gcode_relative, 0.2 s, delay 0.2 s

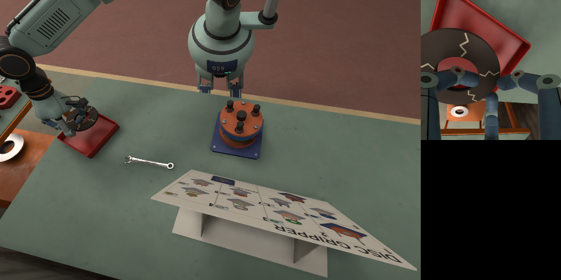R 466 -504 75, 13 -4 -99, 87 -47 14, 24, tips 0 -25 132, 14 10 132, -15 10 131. Base. Camera 806 -47 614, -48 -2 -88, 1 100 -2

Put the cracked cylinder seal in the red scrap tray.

G91 G1 X2.0 Y-1.2 Z-18.3 A0.7 B-0.3 C-0.5 S9.4
